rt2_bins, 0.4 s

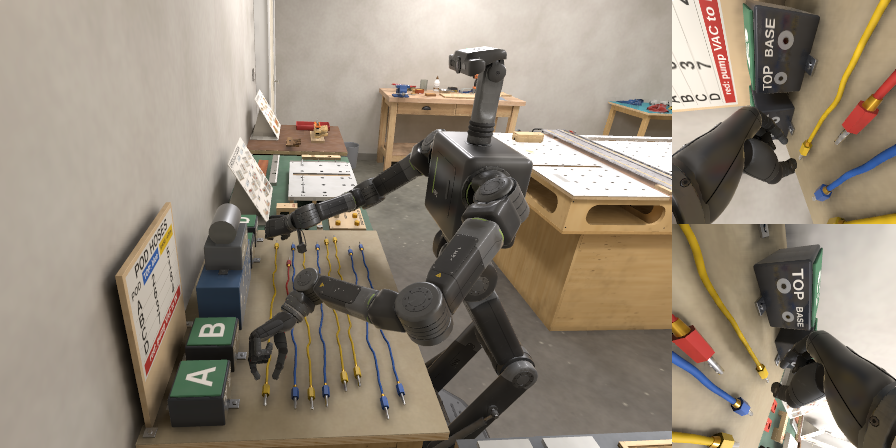R 535 -314 48, 0 -72 -70, 100 -1 0, 13, tips 15 27 124, 15 67 126, 6 43 75, -10 40 66, -21 39 60. L 539 343 47, 1 72 -70, -100 1 0, 13, tips 15 -27 124, 15 -67 125, 6 -43 74, -10 -40 66, -21 -39 59. Base. Camera 483 1093 784, -10 -90 -43, -99 9 5

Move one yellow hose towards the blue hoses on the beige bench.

0 129 127 121 123 128 124 220 128 128 128 128 128 128 128 128 128 128 128 128 128 128 128 129 129 123 133 126 130 219 128 128 128 128 128 128 128 128 128 128 128 128 128 128 128 128 128 128
